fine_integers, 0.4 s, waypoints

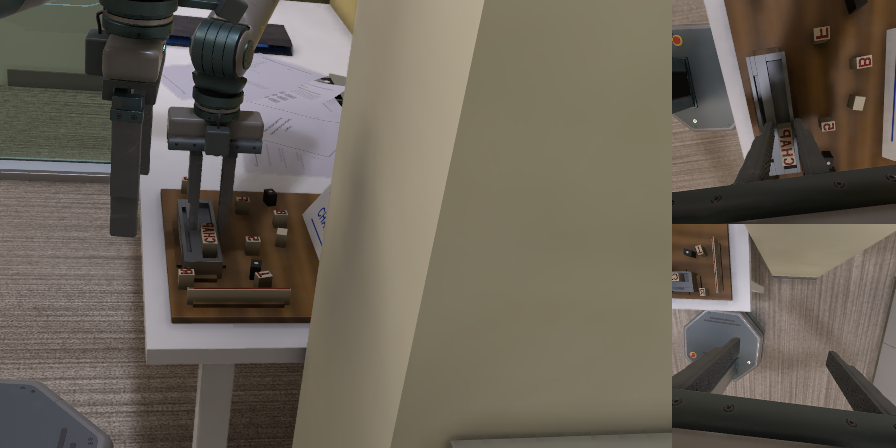R 334 -403 273, 0 0 -100, 0 -100 0, 128. L 415 -47 60, 0 0 -100, 99 11 0, 30. Camera 404 -1240 686, 15 88 -45, 99 -10 13
33359,-40286,27258,-31394,-7,56,12800,41458,-4735,5985,-20958,-23369,46,2979

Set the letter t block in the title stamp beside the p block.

33361,-40288,27254,-31391,-16,50,12800,42086,-5558,10038,-20761,-23541,30,2979
